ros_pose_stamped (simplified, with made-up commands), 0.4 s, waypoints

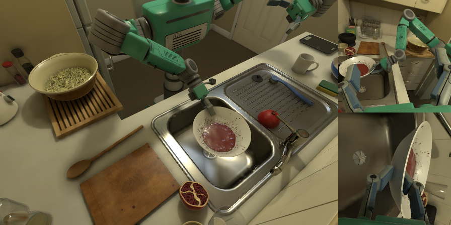R 545 -201 228, 81 7 -58, 57 -33 75, 6. L 501 89 546, -20 -98 -7, -91 15 39, 116. Base. Camera 819 -628 808, -51 37 -78, 58 82 1
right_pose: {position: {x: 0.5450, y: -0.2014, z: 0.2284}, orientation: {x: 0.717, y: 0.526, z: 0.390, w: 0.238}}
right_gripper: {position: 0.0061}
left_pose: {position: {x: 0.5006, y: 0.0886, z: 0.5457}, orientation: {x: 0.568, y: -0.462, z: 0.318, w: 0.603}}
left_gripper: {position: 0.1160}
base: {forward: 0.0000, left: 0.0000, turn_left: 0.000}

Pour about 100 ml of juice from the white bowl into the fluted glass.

right_pose: {position: {x: 0.5454, y: -0.2004, z: 0.2312}, orientation: {x: 0.712, y: 0.526, z: 0.394, w: 0.249}}
right_gripper: {position: 0.0003}
left_pose: {position: {x: 0.5001, y: 0.0886, z: 0.5459}, orientation: {x: 0.567, y: -0.462, z: 0.318, w: 0.603}}
base: {forward: -0.0002, left: 0.0000, turn_left: 0.000}
